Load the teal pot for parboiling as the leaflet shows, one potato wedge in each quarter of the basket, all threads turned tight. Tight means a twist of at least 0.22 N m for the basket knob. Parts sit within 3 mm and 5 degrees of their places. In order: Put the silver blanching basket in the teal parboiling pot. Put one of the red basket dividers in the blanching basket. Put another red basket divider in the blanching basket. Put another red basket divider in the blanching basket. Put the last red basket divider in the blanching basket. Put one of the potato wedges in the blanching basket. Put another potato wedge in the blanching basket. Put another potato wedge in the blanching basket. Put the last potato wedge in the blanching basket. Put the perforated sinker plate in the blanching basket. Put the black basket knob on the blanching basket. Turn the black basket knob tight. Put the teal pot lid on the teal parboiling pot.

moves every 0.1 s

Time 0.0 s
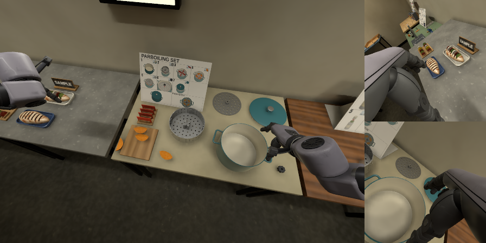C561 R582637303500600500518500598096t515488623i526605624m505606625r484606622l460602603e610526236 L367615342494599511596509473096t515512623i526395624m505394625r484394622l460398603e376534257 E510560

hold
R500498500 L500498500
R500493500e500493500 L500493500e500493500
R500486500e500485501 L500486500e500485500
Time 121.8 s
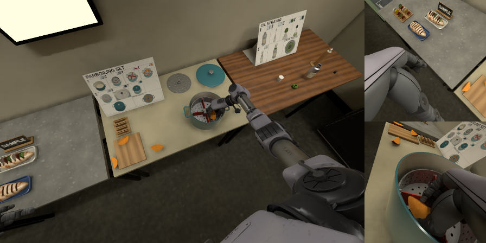C566 R551712359490598483401492512032t515521624i522568625m505568626r488543556l472540551e585631296 L384619236540586532590456506096t515512623i526395624m505394625r484394622l460398603e397552140 E465566

hold
R500499500i500501500r500499501l500500501
Rt500502500i500502500m500501500r500498504l500499504
R500492500r500497506l501498505
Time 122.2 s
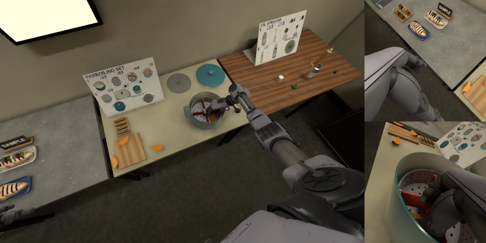C566 R551712359490598483401492512033t515521624i522569625m505569626r488542558l472540553e585631296 L384619236540586532590456506096t515512623i526395624m505394625r484394622l460398603e397552140 E465566

R500479500t500502500r500498507l501498506
R500467500r500499505
R500459500t500501500r500500503
R496459501503504501500r500500502l500500501
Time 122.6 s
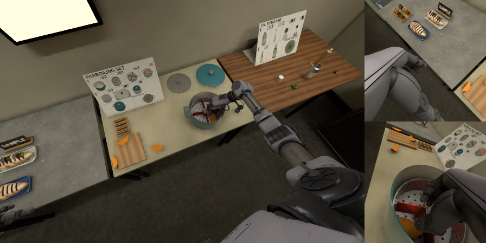C566 R551699359491598483401493512032t515523624i523570625m505570626r489540565l473538559e595630292 L384619236540586532590456506096t515512623i526395624m505394625r484394622l460398603e397553140 E465566

R488467502509511503500l500500501
R480479501515516505500
R476489501518519506500
R475495502519521506500
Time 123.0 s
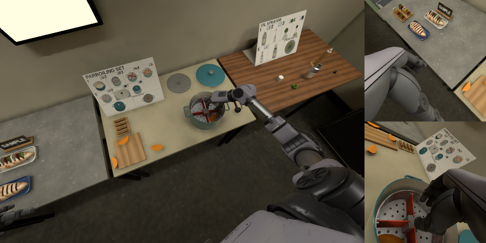C566 R544689361485599504406484530031t515524624i523570625m505570626r489540566l473538559e608629282 L384619236540586532590456506096t515512623i526395624m505394625r484394622l460398603e397553140 E465566

R474497502520521506500
R474497502521521506500
R476497503519520505500
R479498502517517504500
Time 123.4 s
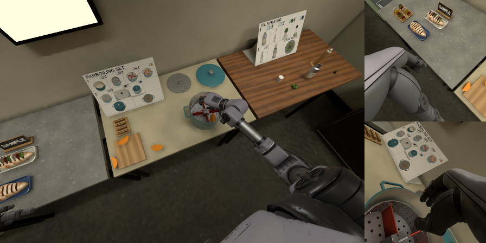C566 R533687363483592536420466550031t515524624i523570625m505570626r489540566l473538559e599641264 L384620236540586532590456506096t515512623i526395624m505394625r484394622l460398603e397552140 E465566

R485499502513512503500
R491500501508507502500
hold
R499501501501501500500
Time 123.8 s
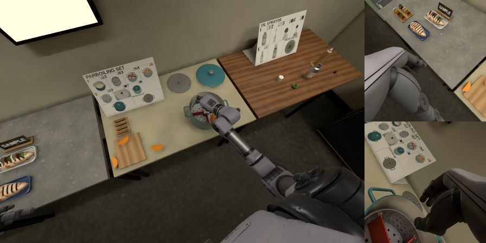C566 R529686364485586549428457554031t515524624i523570625m505570626r489540566l473538559e591646257 L384619236540586532590456506096t515512623i526395624m505394625r484394622l460398603e397552140 E465566

R500501501
hold
B501503502
B502512507
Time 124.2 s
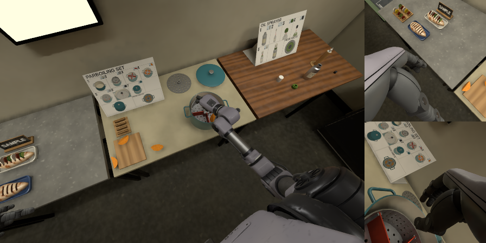C566 R528686364485586549428457554031t515524624i523570625m505570626r489540566l473538559e590646257 L384620236540586532590456506096t515512623i526395624m505394625r484394622l460398603e397552140 E465566

B504524515
B506537522
B508547528
B509555533
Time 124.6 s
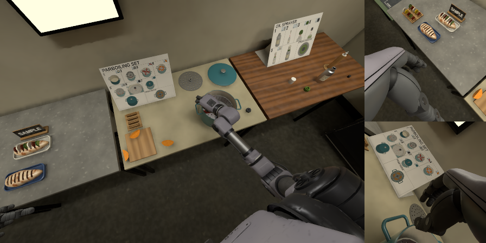C566 R518690363485586549428457554031t515524624i523570625m505570626r489540566l473538559e580650255 L374623234540586532590456506096t515512623i526395624m505394625r484394622l460398603e388556138 E465566

B509560537
R500500499 B509563538
B509563538
B509560536
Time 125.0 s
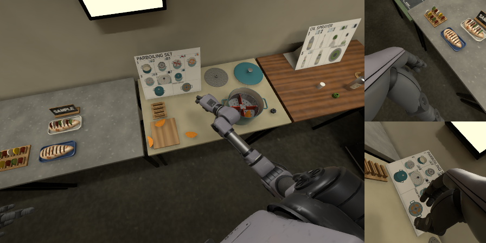C566 R523689360485586549427457553031t515524624i523570625m505570626r489540566l473538559e587649253 L381622230539586533590456507096t515512623i526395624m505394625r484394622l460398603e396556134 E465566

B508554533
B507544527
B505534521
B503522514
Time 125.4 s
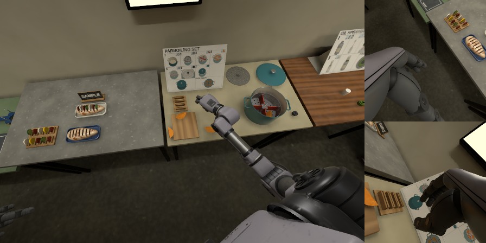C566 R527688362485586549428457554031t515524624i523570625m505570626r489540566l473538559e590648255 L383621234540586532590456506096t515512623i526395624m505394625r484394622l460398603e397555138 E465566

B502509506
hold
hold
hold
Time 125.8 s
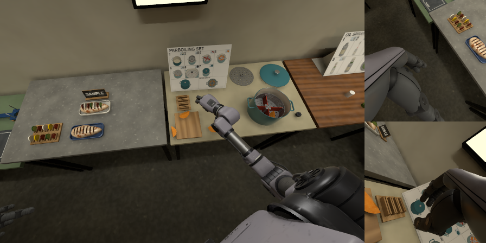C566 R531689362486586549428457555031t515524624i523570625m505570626r489540566l473538559e591649254 L385622236540586532590456505096t515512623i526395624m505394625r484394622l460398603e397555139 E465566

hold
hold
hold
R492505501496505500500t500499500i500501500m500501500
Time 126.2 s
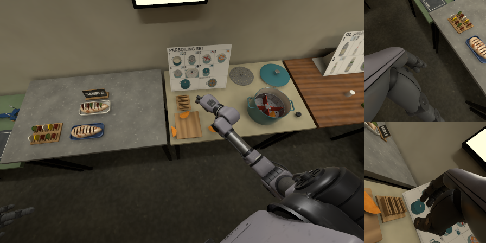C566 R530689362486586549429457555031t515524624i523570625m505570626r489540566l473538559e591649254 L385622236540586532590456505096t515512623i526395624m505394625r484394622l460398603e397555139 E465566

R484511502491511501500t500495500i500505500m500505500
R474516502487516502500t500492500i501508500m500508500
R471519502484519502500t500492500i501508500m500508500
R467522503483522501500
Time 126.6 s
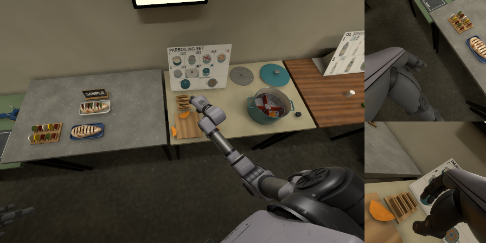C566 R520697363494594532447469579048t515516624i523578625m505578626r489540566l473538559e573652255 L385622236540586532590456505096t515512623i526395624m505394625r484394622l460398603e397555139 E465566

R466523504482522501500i500502500
R469523503483521502500
R472525503485519501500
R481525501490512500500
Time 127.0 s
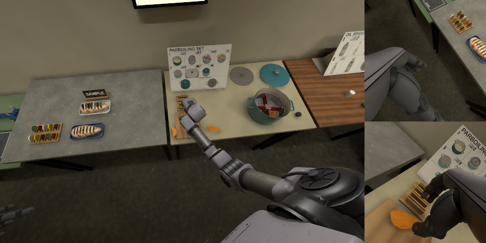C566 R507708363498599510473489596050t515514624i523579625m505580626r489540566l473538559e552651262 L384622236540586532590456505096t515512623i526395624m505394625r484394622l460398603e397555139 E465566

R492523500496505500500
R499515499499502500500
hold
hold
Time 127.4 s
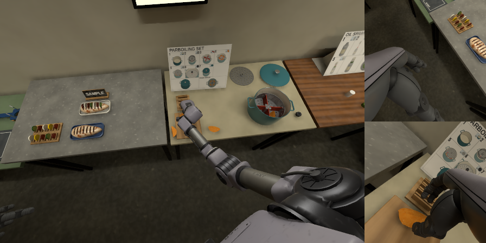C566 R506713363498600508476491597050t515514624i523579625m505580626r489540566l473538559e548649265 L384622236540586532590456505096t515512623i526395624m505394625r484394622l460398603e397555139 E465566

hold
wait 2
R501500501
R500500502
hold
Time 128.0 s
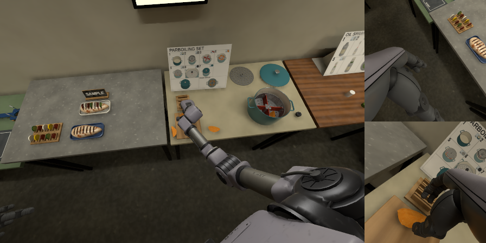C566 R506713363498600508476491597050t515514624i523579625m505580626r489540566l473538559e548649265 L385622236540586532590456505096t515512623i526395624m505394625r484394622l460398603e397555139 E465566

hold
hold
R500501501498498499500
R500502501496495499500
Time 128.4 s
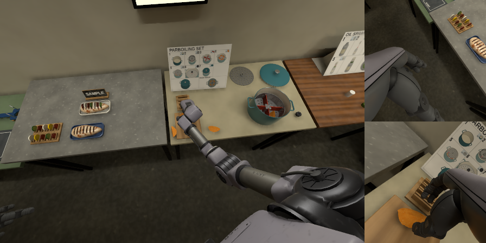C566 R506713364499600507474493596050t515514624i523579625m505580626r489540566l473538559e548649266 L385622236540586532590456505096t515512623i526395624m505394625r484394622l460398603e397555139 E465566

R500503502496494499500
R500504501495494498500
R499504501495495498500
R499503502495495498500
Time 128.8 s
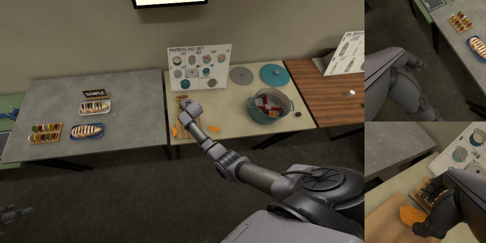C566 R506715364501600500466501594050t515514624i523579625m505580626r489540566l473538559e547648270 L385622236540586532590456505096t515512623i526395624m505394625r484394622l460398603e397555139 E465566

R500503502495494498500
R500503502495494498500
R499503502496494498500
R499504501496494498500
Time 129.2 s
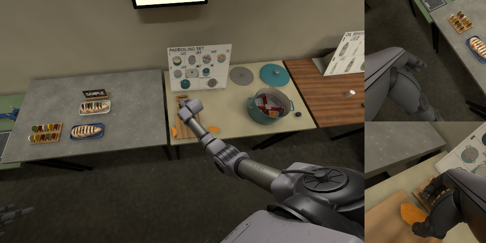C566 R506716364504600493457508590050t515514624i523579625m505580626r489540566l473538559e546646274 L385622236540586532590456505096t515512623i526395624m505394625r484394622l460398603e397555139 E465566

R499504502495494498500
R500504502495495498500
R499506502496496499500
R500510501497497499500
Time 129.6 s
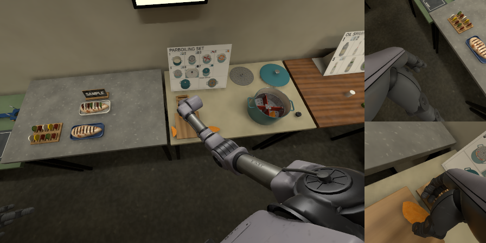C566 R506719365507599487451515586050t515514624i523579625m505580626r489540566l473538559e545643279 L385622236540586532590456505096t515512623i526395624m505394625r484394622l460398603e397555139 E465566

R500511501
R500512500
R500512499
R500511499
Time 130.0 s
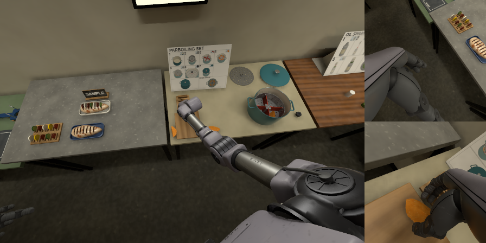C566 R506724365508599486451516586050t515514624i523579625m505580626r489540566l473538559e543641282 L385622236540586532590456505096t515512623i526395624m505394625r484394622l460398603e397555139 E465566

R500506500
hold
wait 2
Rt500504500i500496500m500496500
Rt500506500i500495500m500494500
